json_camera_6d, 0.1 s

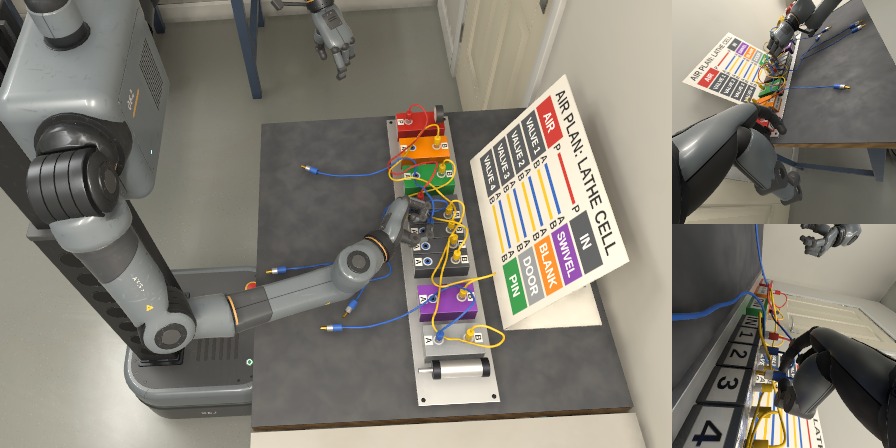R 195 -9 1237, 92 3 39, -8 -96 25, 2, tips 16 31 108, 25 54 110, 6 46 63, -14 43 56. L -6 -374 1442, 5 53 85, -59 -67 45, 39, tips 17 -8 116, 27 -85 117, 6 -44 75, -13 -40 66. Base. Camera 1137, -5 -54 -84
{"right": {"position": [0.195, -0.009, 1.237], "rotation": [-0.384, 0.264, 0.885, -0.079, -0.964, 0.253], "gripper": 0.002, "thumb": [0.016, 0.031, 0.108], "index": [0.025, 0.054, 0.110], "middle": [0.006, 0.046, 0.063], "ring": [-0.014, 0.043, 0.056]}, "left": {"position": [-0.006, -0.374, 1.442], "rotation": [-0.803, 0.525, -0.283, -0.594, -0.667, 0.449], "gripper": 0.039, "thumb": [0.017, -0.008, 0.116], "index": [0.027, -0.085, 0.117], "middle": [0.006, -0.044, 0.075], "ring": [-0.013, -0.040, 0.066]}, "base": [0.000, 0.000, 0.000]}

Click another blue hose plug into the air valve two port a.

{"right": {"position": [0.187, -0.009, 1.237], "rotation": [-0.383, 0.264, 0.885, -0.079, -0.964, 0.253], "gripper": 0.000, "thumb": [0.019, 0.044, 0.102], "index": [0.024, 0.042, 0.102], "middle": [0.006, 0.045, 0.063], "ring": [-0.014, 0.043, 0.056]}, "left": {"position": [-0.006, -0.374, 1.442], "rotation": [-0.803, 0.525, -0.283, -0.594, -0.667, 0.449], "gripper": 0.040, "thumb": [0.017, -0.008, 0.116], "index": [0.027, -0.085, 0.118], "middle": [0.006, -0.044, 0.075], "ring": [-0.013, -0.040, 0.066]}, "base": [0.000, 0.000, 0.000]}
